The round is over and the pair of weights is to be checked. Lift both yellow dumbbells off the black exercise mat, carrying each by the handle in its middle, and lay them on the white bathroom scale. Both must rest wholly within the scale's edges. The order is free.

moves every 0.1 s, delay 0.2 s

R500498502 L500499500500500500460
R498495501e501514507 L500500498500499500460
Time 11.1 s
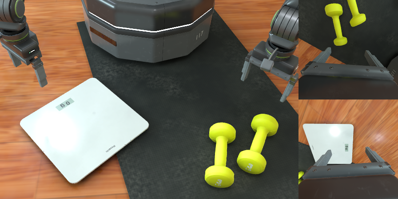C549 R414663411500600500424500565110e425576476 L577666403500600500424500565110e608569454

R494489502500502500500 L500503494500499500460
R491486505500503500500 L500505491500498500500
R480485509500505500500 L502508486499496500460
R466485512500507500500 L502511480499494500471
R457488514500509500500 L502514475500492500500
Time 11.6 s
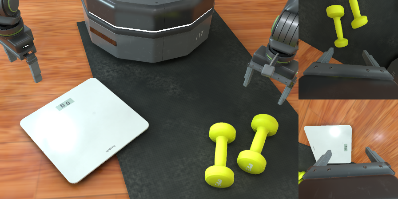C549 R409657412500600500427500569110e424587482 L578669398500600500422500562080e606574453

R455491514500509500500 L502516472500491500500
R461493512500507500500 L502517475499492500500
R469494509500505500500 L501516479499493499500
R482496506500503500500 L501514485499494499500
R493498503 L500513491499496500500
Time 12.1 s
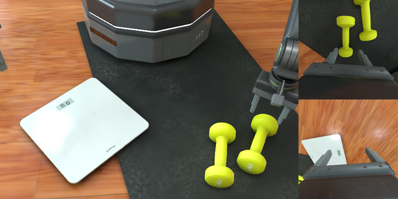C549 R387653419500600500438500578110e412589487 L579678384500600500413500550065e595588447

L501508495
hold
L500499500
hold
hold
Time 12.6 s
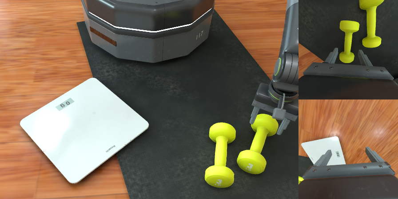C549 R385652419500600500439500579110e411589487 L579682382500600500412500547065e591592445

hold
hold
R501498501 L500497500
hold
hold
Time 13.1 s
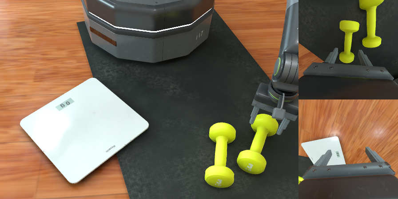C549 R385652419500600500439500579110e411589487 L579682382500600499412500547065e591592445

hold
L501507500
L501516500
L500523500
L500526500
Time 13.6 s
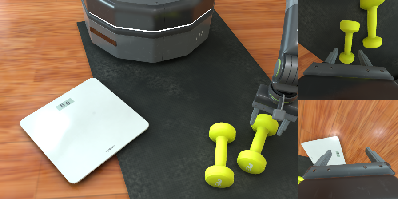C549 R385652419500600500439500579110e411589487 L579686382500600500412500547065e589595445

L499527500
L500524500
L500520500
L500517501500500499460
L500513501500500499460
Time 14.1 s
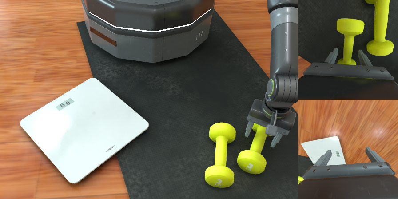C549 R385652419500600500439500579110e411589487 L579700381499600500412500547065e578603442

L500509500500500500460
L500504500500500500460
L500500500499500500460
L500498500499500500469
hold
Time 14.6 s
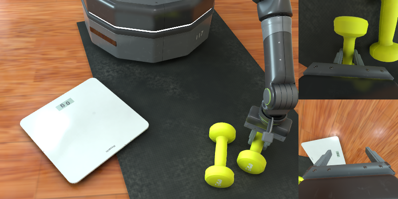C549 R385652419500600500439500579110e411589487 L579705382500600500412500547031e573605440

hold
hold
hold
L500492501
L500485501
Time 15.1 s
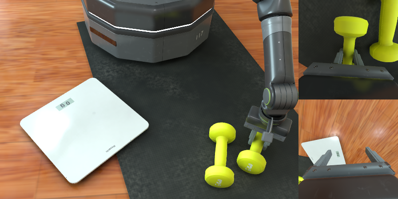C549 R385652419500600500439500579110e411589487 L579705381500600500412500547031e573606440

L501474498
R500499502 L499466497
L496458499
L491455501500501500500
L480456503500502500500
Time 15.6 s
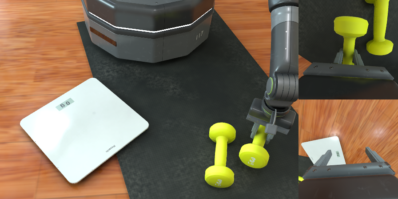C549 R385652419500600500439500579110e411589487 L578693382500600500411500547031e584599445

L468462506500503500500
L457472509500503501500
L452484510500503501500
L448493511500503501500
L448496511499503500500
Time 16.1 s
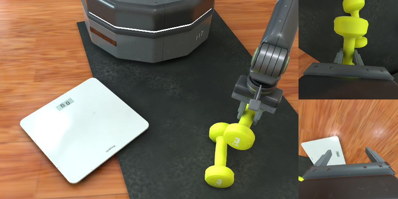C549 R385652419500600500439500579110e411589487 L560678386500600500414500551031e590596447

L448498511499503500500
L448498511500503501500
L448499511500504501500
L448499511499504501500
L448498511499503501500
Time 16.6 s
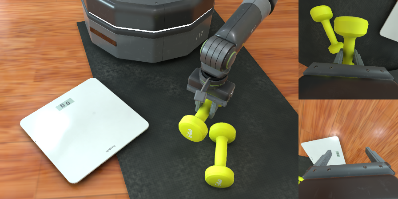C549 R385652419500600500439500579110e411589487 L531680392500600500417500556031e574611450

L448498511500503501500
L448498511500504501500
L449498512500504500500
L449498512500503500500
L448499512500503501500
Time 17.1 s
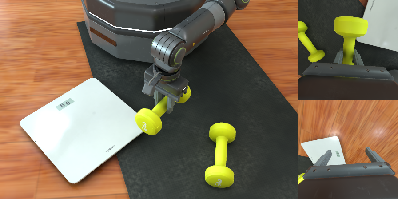C549 R385652419500600500439500579110e411589487 L503682398500600500421500562031e549624455

L449498511499503501500
L449498511499503500500
L449498512500503500500
L449498512500503501500
L450497511500503501500
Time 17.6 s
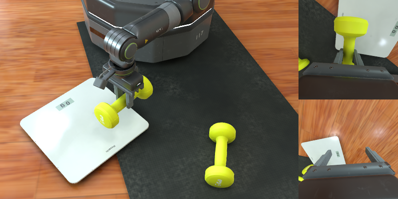C549 R385652419500600500439500579110e411589487 L474684405500600500425500566031e523627459

L452497511
L456498510499502501500
L462499509
L468500507500502500500
L474500506
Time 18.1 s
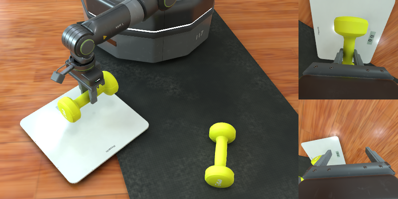C549 R385652419500600500439500579110e411589487 L449686410500600499428500569031e502624461

L481502505
L488503503
L494500501
hold
hold
